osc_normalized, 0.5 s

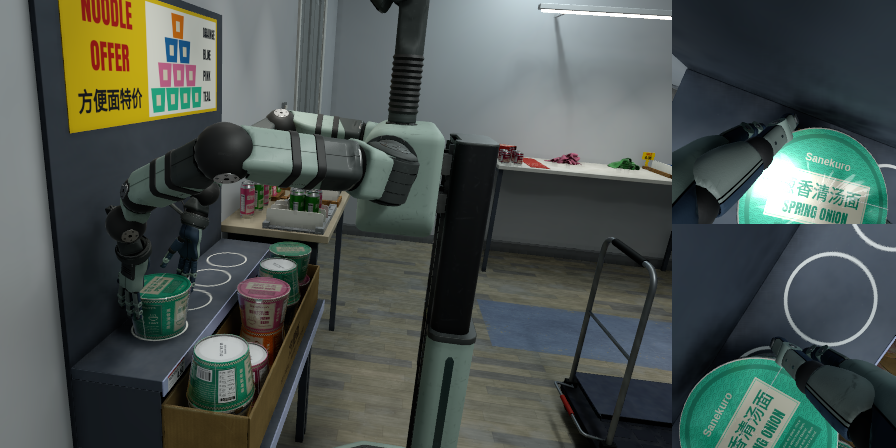R 553 118 324, 30 82 -48, -10 -47 -88, 34, tips 57 74 73, 28 117 84, 4 124 91, -18 119 85. L 556 175 328, -14 -88 -46, -36 -38 85, 35, tips 57 -74 73, 28 -118 84, 5 -126 89, -19 -119 85. Base. Camera 60 1093 773, 11 -95 -29, -99 -13 7

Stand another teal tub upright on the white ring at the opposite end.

[-0.006, -0.014, 0.002, 0.004, -0.002, 0.004, 0.14, 0.000, 0.000, 0.000, 0.000, 0.000, 0.000, 0.000, 0.000, 0.000, 0.000, 0.000, 0.000, 0.006, 0.013, 0.002, 0.000, 0.000, 0.000, 0.11, 0.000, 0.000, 0.000, 0.000, 0.000, 0.000, 0.000, 0.000, 0.000, 0.001, -0.008, -0.002, 0.000, 0.000, 0.000]
